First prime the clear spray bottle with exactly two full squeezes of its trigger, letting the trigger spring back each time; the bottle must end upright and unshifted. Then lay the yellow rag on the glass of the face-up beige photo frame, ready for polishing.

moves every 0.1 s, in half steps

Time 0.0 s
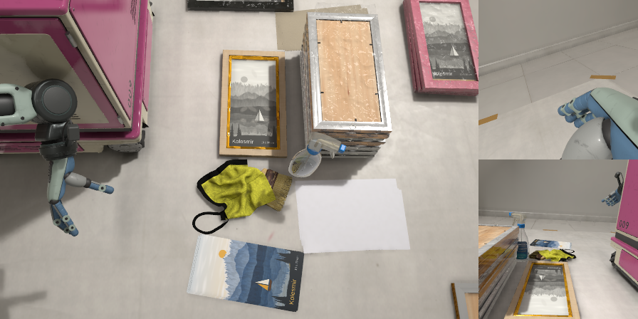C571 R432689286565561455441504419081t513490603i518589604m503590605r489590602l476588586e347593294

hold
Rm500499500
Ri498500500m500484499r500491501l500498501
Ri496500500m500463488r500464495l502480506
Ri496500500m501452468r502446473l505455497
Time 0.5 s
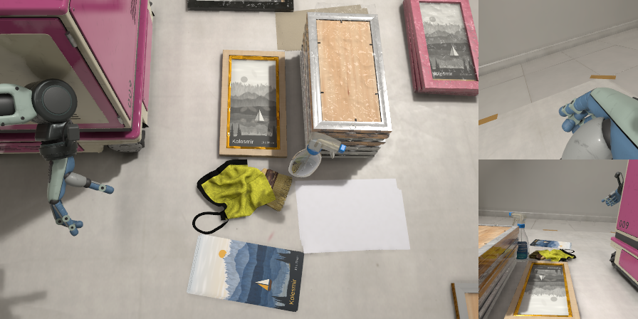C571 R432689286565561455441504419074t513490603i515589604m503564600r489568602l477577590e347593294

Ri497500500m502463463r502455456l506448474
Rm502482472l504465460
hold
Rm500498494l500499486
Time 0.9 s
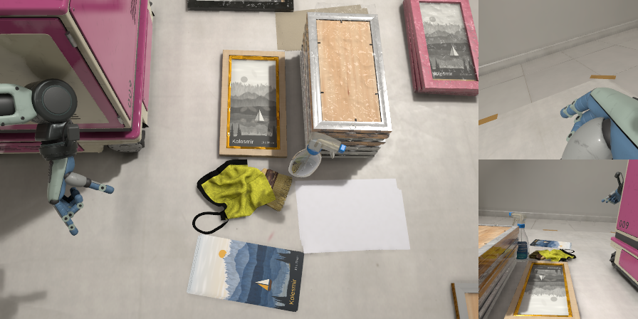C571 R432689286565561455441504419060t513490603i513589604m505536567r491533560l482532553e347593294

Rm500500496r500500498l501500498
R519506505500492498500r500500498l500500498
R546514509499478496500m500501498
R565518512501468494500r500500498
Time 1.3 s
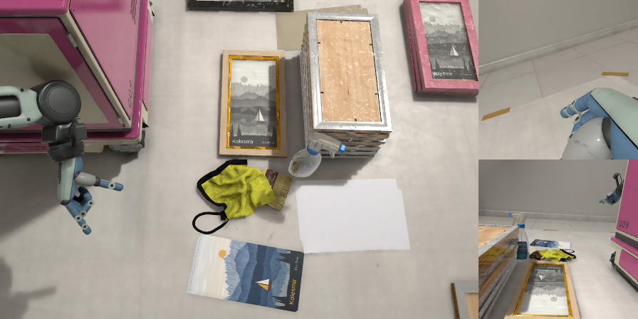C571 R438691288571560462450505414061t513489603i513589604m505537563r491533558l482532551e350593292

R571520516501466494500e543504477
R575522517501464494500e545506477
R575522517501464492500r500500499e547506477
R575520517501464492500e549504478
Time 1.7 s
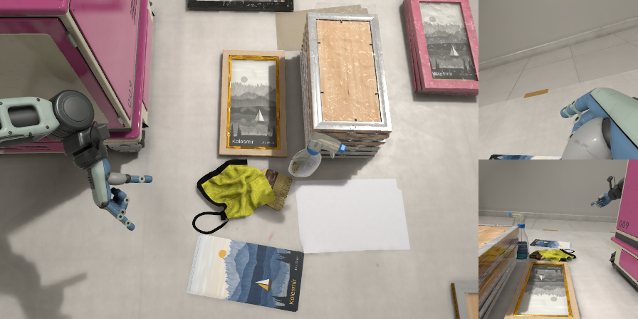C571 R455695292581556483475508404061t513489603i513589604m505537562r491533556l482532551e361595287

R575522515501464494500e551504478
R577522515501462494500r500501499
R577522517501462492500
R579522516501464492500
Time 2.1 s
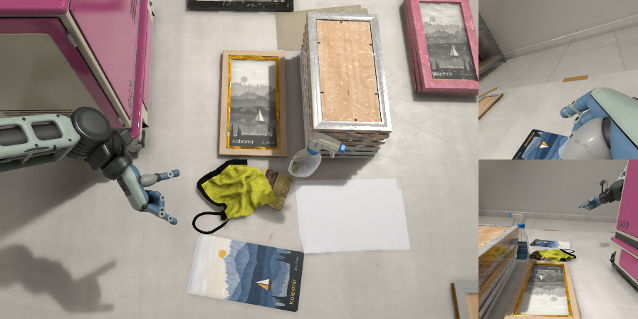C571 R472700296586551507503509400061t513489603i513589604m505537562r491534555l482532550e373596282

R577520515501464494500
R577520515501464494500
R577520515501464492500e553514492
R577522517501464492500e552518494
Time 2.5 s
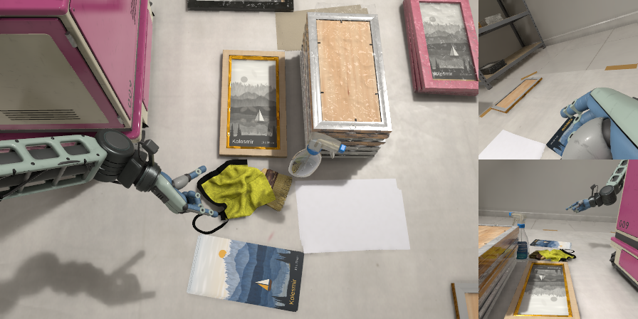C571 R489704300583546531530508405061t513489603i513589604m505537562r491534555l482532550e386599280

R577522515501464494500e558518495
R579522514501464494500
R577520515501466494500
R579520516501464494500
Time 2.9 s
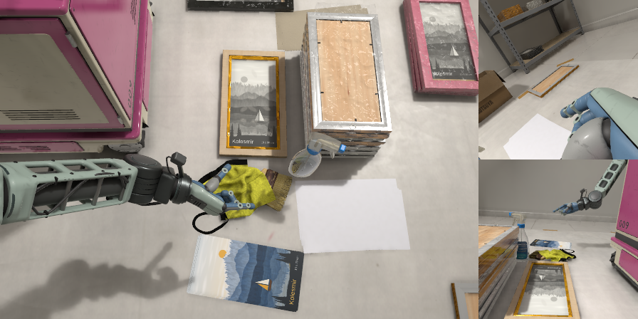C571 R506708304574541552555507417061t513489603i513589604m505537562r491534555l482532550e400603279

R581522516501464492500
R581522516501464492500
R581522516501464492500
R579520514501466494500
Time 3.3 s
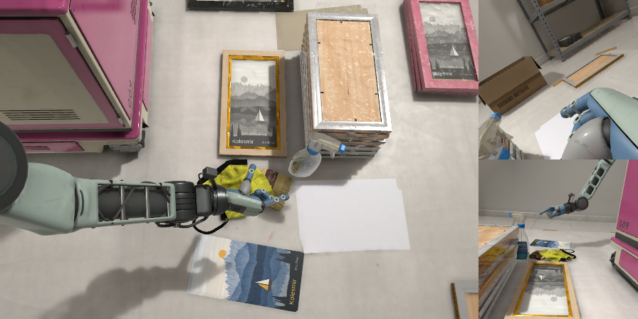C571 R522713308560537571576504435061t513489603i513589604m505537562r491534555l482532550e422606280

R579520516499466494500
R571518516499468494500e602516531
R557516514501474494500
R538512508501484496500
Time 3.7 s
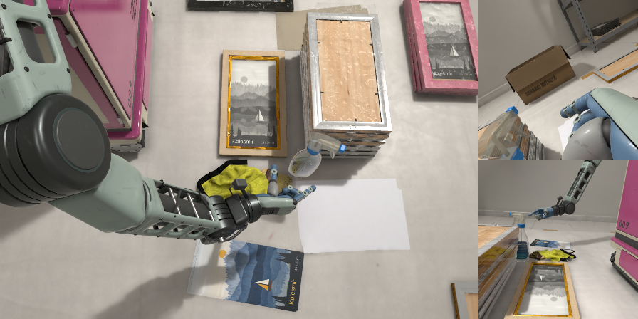C571 R536716311544534583588500453061t513489603i513589604m505537562r491534555l482532550e445609286

R517506504500494500500
hold
hold
hold
hold
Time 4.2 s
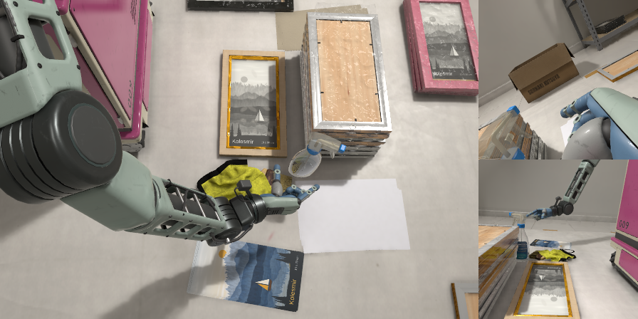C571 R537716312544534583589500454061t513489603i513589604m505537562r491534555l482532550e448609288

R500502500
R500504500
hold
hold
R505504505
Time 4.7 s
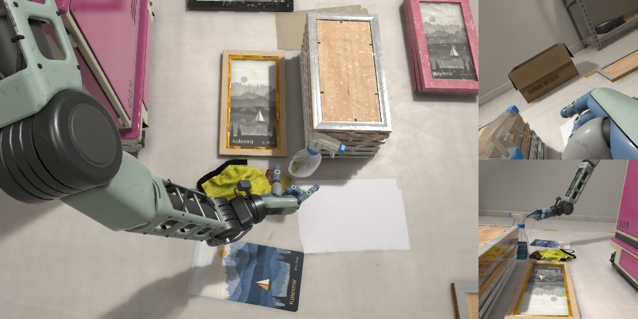C571 R537716311544534583589500453061t513489603i513589604m505537562r491534555l482532550e448609288

R524510525
R547518545
R557522558
R557522558498498498500e533532531
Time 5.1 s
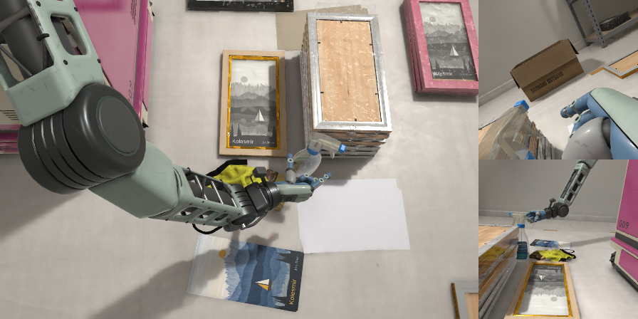C571 R547720321543534583589500454061t513489603i513589604m505537562r491534555l482532550e454613292

R549522557
R538522549500500500500
R524518539
R516514528
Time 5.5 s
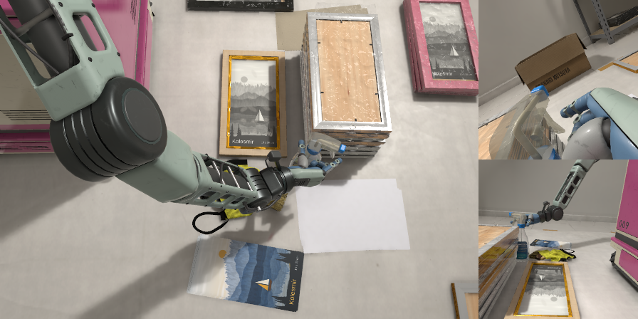C571 R554723331543534584589500454061t513489603i513589604m505537562r491534555l482532550e459619298

R510508515
hold
R500502500
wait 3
R500504500500500502500t500508501i500492501
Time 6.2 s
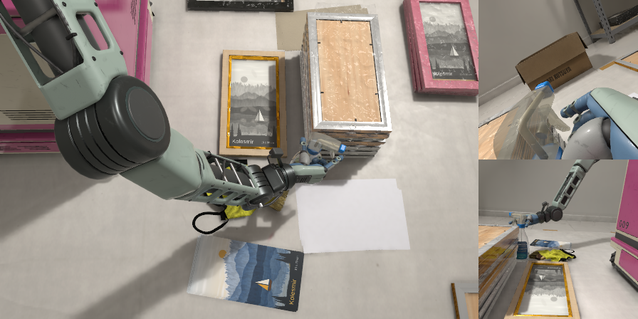C571 R554724332543534584589500454061t513489603i513589604m505537562r491534555l482532550e460620299

R498504500501500504500t500512501i500489501
Rt500512501i500487501
R498502500500500502500t500512500i500487500
R496504503501500504500t500506500i500492500
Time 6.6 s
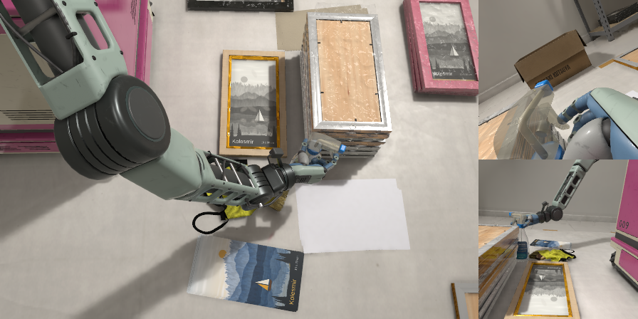C571 R554724332542535584589502454044t513501604i513577605m505537562r491534555l482532550e460620298

Rt500510501i500490501m500500499r500500499l501501499
R496504503503500504500t501519500i501481500m500500497r500500497l501500498
Rt502527498i501473498
R498504502500500502500m500500497l501500498
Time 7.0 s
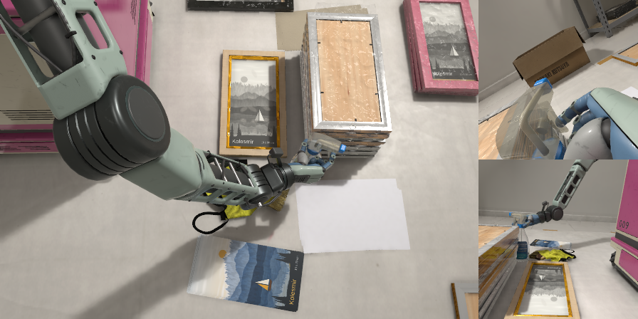C571 R553724333542534584589504454035t513507605i514571606m505537560r491534553l482533549e460619298

R498502500500500502500t501525496i501475495m500500497r500500498l501500498
R498502500t500526495i502476494r500500498
R498504500500500502500i502475494m500500497r500500498l500500498
Rr500500498l500500498
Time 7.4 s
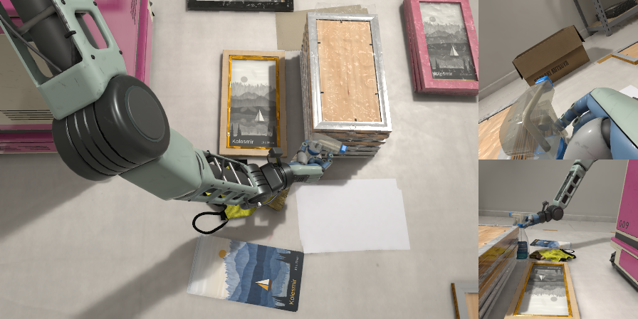C571 R553724333541534584589505454030t513510605i513567606m505537557r492534551l483533547e460619298

hold
Rm500500498r500500498l500500498
hold
Rt501520497i502481497
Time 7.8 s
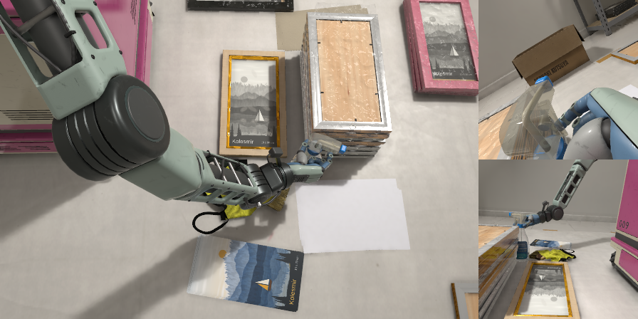C571 R553724333541535584589505454030t513510605i513567606m505537555r492534549l482533545e460618298

R504502499498500498500t500507500i500494500m500500501l500500501
R508502499497500496500t500499500i500501500r500500501
R510502499497500494500t500498500i500502500
R508502499497500492500t500499500i500500499
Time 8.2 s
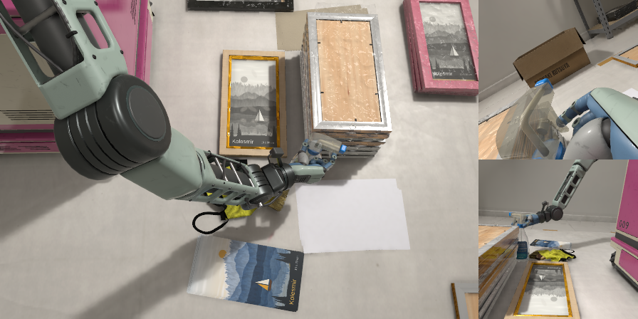C571 R554724332542535584589502454041t513503605i513575605m505537555r492534550l482533545e461619298

R504502499t500501500i500498500
Rt500495500i500506500m500500503r500500502l500500501
Rt499487498i500513499m500500505l500500503
Rt499486497i500516497m500500505
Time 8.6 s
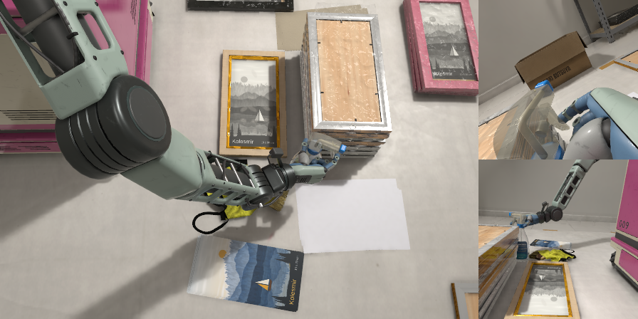C571 R554724332543534584589500454051t513496604i513582605m505537558r492534551l482533546e460620299

Rt500492498i500508498m500500504r500500502
Rt500499500i500501500l501500501
Rr500500502l501500501
Rr500500502l500500501
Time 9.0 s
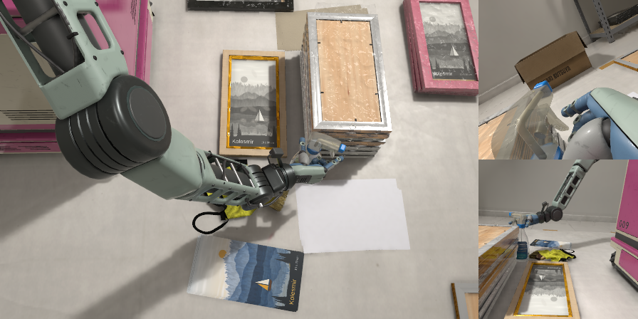C571 R554724332543534583589500454062t513488603i513590604m505537562r492534553l482533549e460620299

Rl500500501
R502502502r500500502l500500501
hold
hold
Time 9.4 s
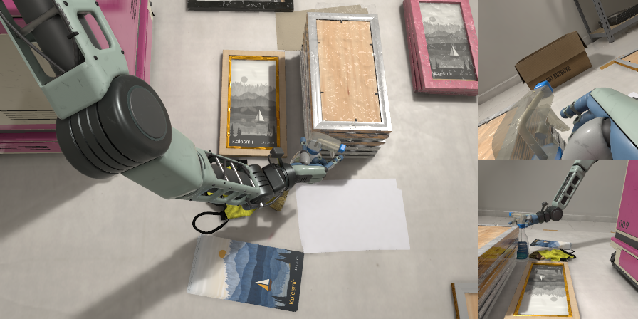C571 R555724332543534583589500454061t513489603i513588604m505537562r492533556l482533550e461620299

hold
R498502500t500508501i500491501
R496502499500500502500t500512501i500488501
R496502499503500504500t500512501
Rt500513500i500488500e493500497
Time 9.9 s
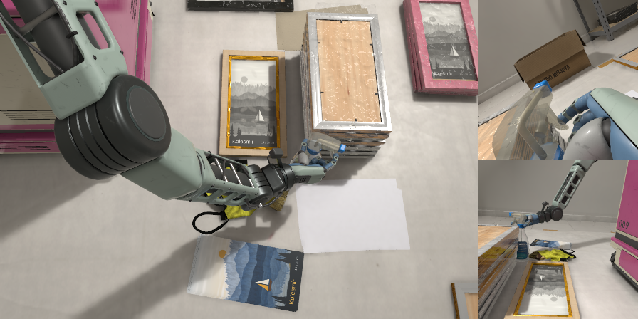C571 R554724332542534584589502454045t513500604i513578605m505537562r492533556l482533550e461619299

R498504502500500502500t500502500i500498500
R496504503501500504500t500510501i500488501m500500499r500500499l500500499
R496504503t501520500i501478499m500500497r500500497l500500498
R496504503t501527499i501471498l501500498
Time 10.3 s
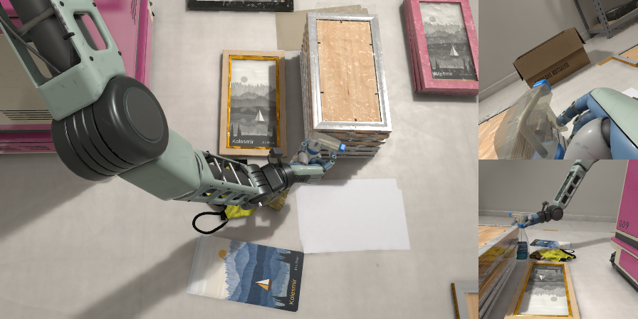C571 R553724333542535584589504454037t513505605i513572606m505537560r492533554l482533549e460619298

R496504503501500504500m500500497l501501498
Rt501527495i502476495m500500497r500500498l501501498
R500502500500500502500t501527494i502477494r500500498
R498504500m500500497r500500498l500500498
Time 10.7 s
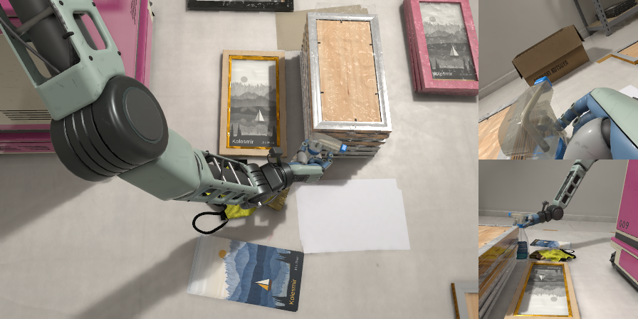C571 R553724333541535584589505454030t513509605i513568605m505537557r492534552l483534547e460619298

Rt501525495i502476494r500500498l500500498
hold
Rm500500498r500500498l500500498
Rt501524496i502477495r500501498
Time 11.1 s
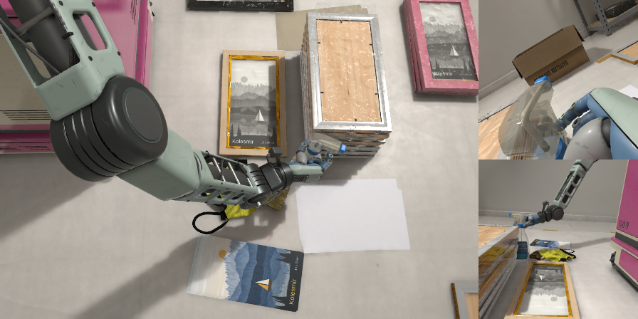C571 R553724333541535584589505454030t513509605i513567605m505537554r492533549l482534544e460619298

R502502502t501518497i502483497
R506502499500500498500t500506500i500494500m500500501r500500501l500500501
R508502499499500496500t500499500i500501500
R508500499499500494500t500498500i500502500
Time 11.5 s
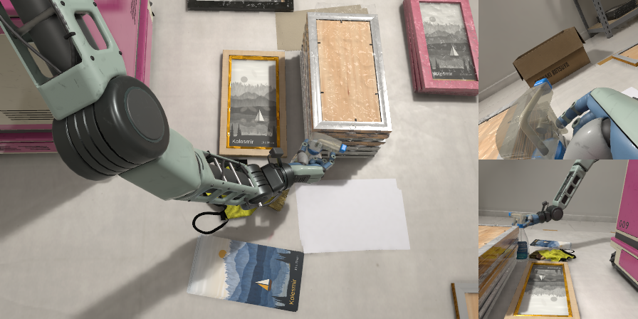C571 R554724333542534584589503454039t513503604i513574605m505537555r492534550l482534545e460619298

R508500499497500494500t500499500i501500500
R506502499497500496500t500501500i500498500
Rt501496500i500505500m500500503r500500502l500500501
Rt500488498i500514498m500500505r500500503l500499503
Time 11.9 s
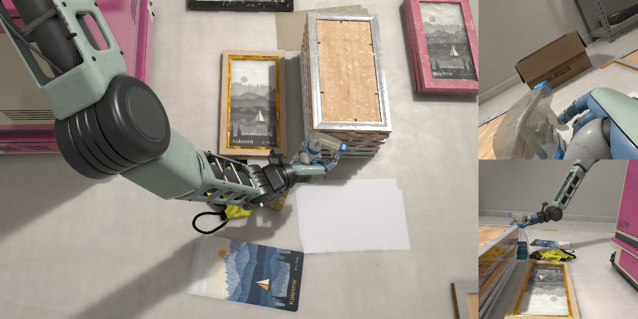C571 R555724332543534584589500454047t513498604i513578605m505537556r492534551l482534545e460620299

Rt500487498i500516497m500500505r500500503
Rt500491498i500509498m500500504r499501503l500500503
Rt500498500i500501500m500500503r499500503l500500501
Rt500502501r500500502l500500501
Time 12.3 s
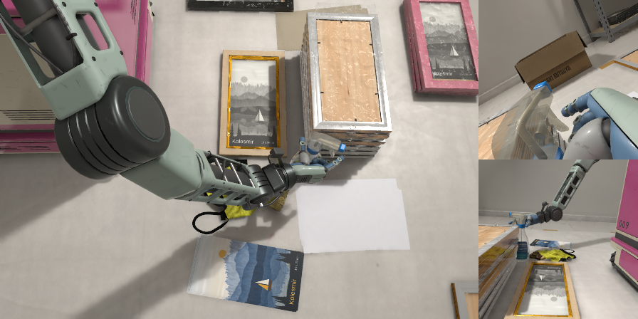C571 R555724332543534584589501454063t513488602i513590603m505537562r491534555l482533549e460620299

R497500496l500500501
R488494477
R477486457
R464488449497508505500l501500501
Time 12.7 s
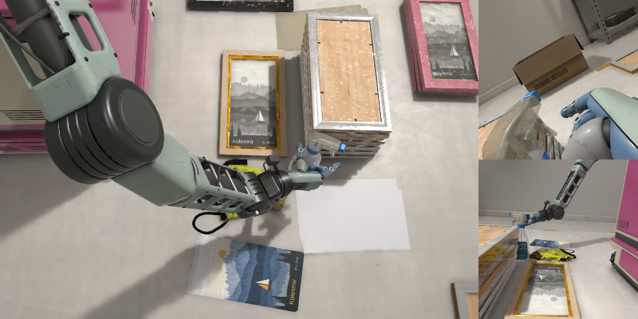C571 R551722326543535583589501454061t513489603i513589604m505537562r492534555l482533549e459618296

R452494451496516511500e441474458
R451506467494522515500
R456516488491526518500e435492471
R459522498491528520500e450492477
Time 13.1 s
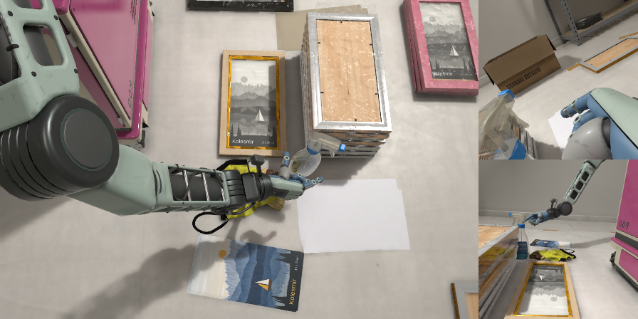C571 R541724320553544572578507438061t513489603i513589604m505537562r492534555l482533550e445614289

R460522500491528520500e467490485
R460522502491528520500e486484488
R458524500491528520500e499482492
R458524500491528522500e507484495
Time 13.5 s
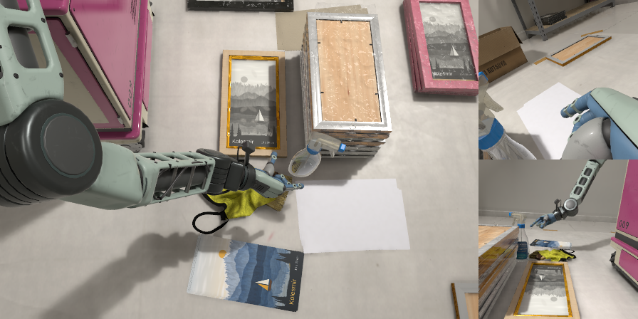C571 R532729320559557558562513423061t513489603i513589604m505537562r492534555l482533550e441612286

R460524500491528522500
R462524500489528520500
R459524498489528520500
R459524498491528520500
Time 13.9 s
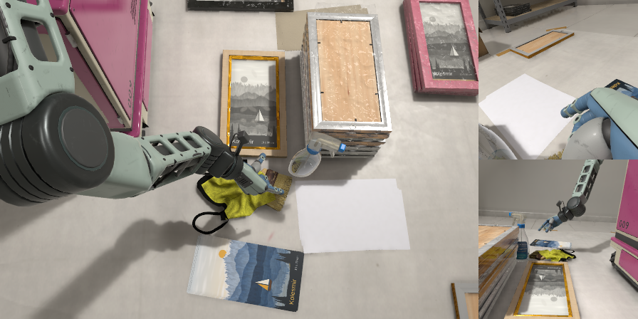C571 R523734319560569540542515411061t513489603i513589604m505537562r492534555l482533550e446609287

R462524500491528520500
R462522500491528520500
R462524500491530520500
R462524500491530520500
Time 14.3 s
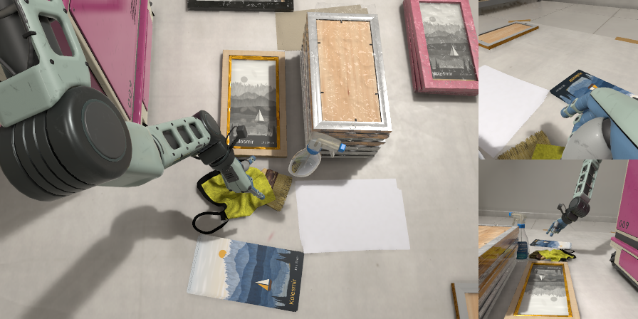C571 R514739318556580523520514403061t513489603i513589604m505537562r492534555l482533550e451609289

R462524502491528522500
R462524500489528520500
R464524501489528520500
R464524499491528520500e506524515
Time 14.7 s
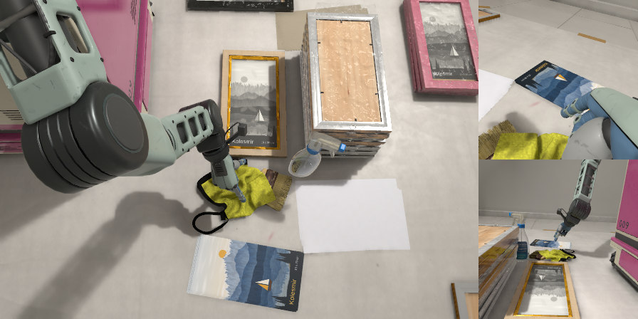C571 R506744317546589506498508400061t513489603i513589604m505537562r492534555l482533550e455613292

R462524500491528520500
R464522499491528520500e523518521
R468520501493526517500e540508526
R482514501496514511500e531502518
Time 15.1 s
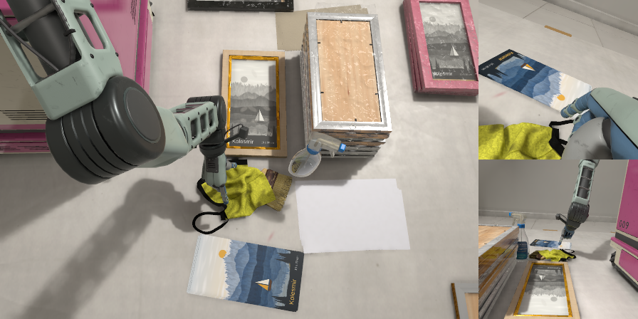C571 R498748317534594493478501402061t513489603i513589604m505537562r492534555l482533550e459617296

hold
hold
R500502500
R502506500t500504501i500491501
R512532496498502500500e515518520
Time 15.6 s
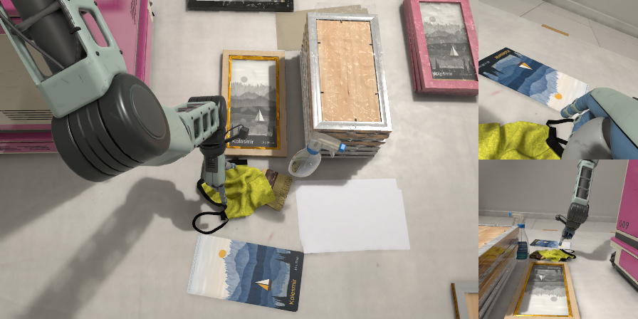C571 R498749317533594493478500402059t513490603i513587604m505537562r492534555l482533550e461617298

R521560495t500504501i500491501e539530543
R523566494t500507500i500493500e546532550
R522560497i500493500e546528552
R517548495i500494500e532524540
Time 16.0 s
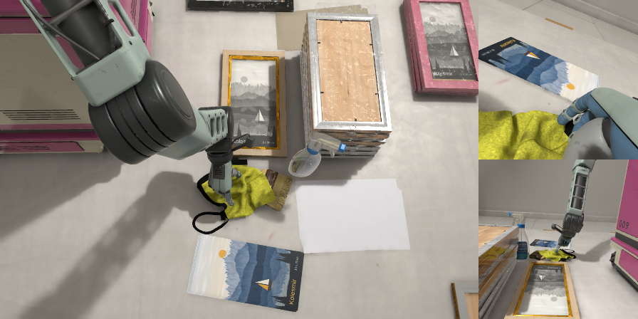C571 R502761316533594492477500403046t513498604i513576605m505537562r492534555l482533550e470624307

R514538498t500505500i500493500
R508522497t500506500i500493500
Rt500506500
Rt500505500i500495500
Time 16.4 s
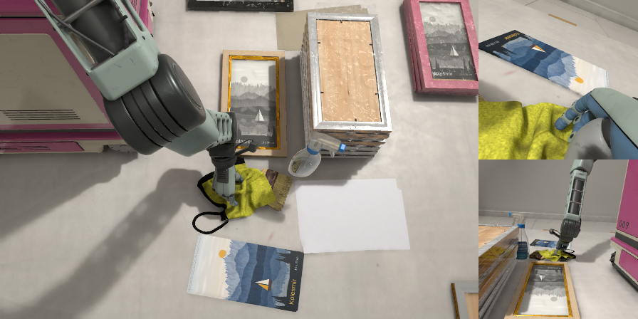C571 R504766315533594492477500403035t513504604i513568605m505537562r492534555l482533550e472627311

Rt500505500i500495500
R500502500t500505500
Rt500505500i500495500
Rt500505500i500496500
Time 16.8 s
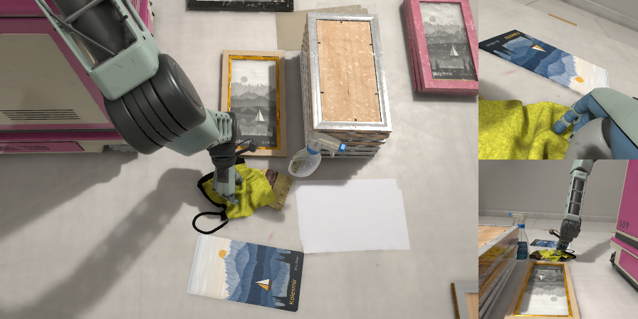C571 R504766315533594492477500403028t513510604i513563605m505537562r492534555l482533550e472628311

R500502500t500505500i500496500
R500504500t500505500i500496500
Rt500504500i500496500
Rt500504500
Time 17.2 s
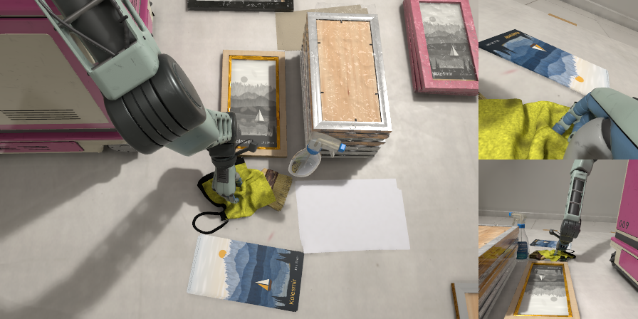C571 R504767315533594492477500403020t513515604i513558605m505537562r492534555l482533550e472628312

Rt500504500i500496500
Rt500504500
Rt500504500i500496500
Rt500504500i500496500
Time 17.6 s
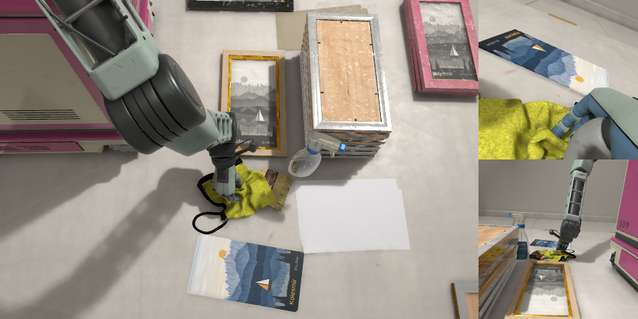C571 R504767315533594492477500403014t513519604i513554605m505537562r492534555l482533550e472628312

R500504500t500504500i500496500
Rt499504500i500496500
Rt499504500i500496500
Rt499504500i500496500
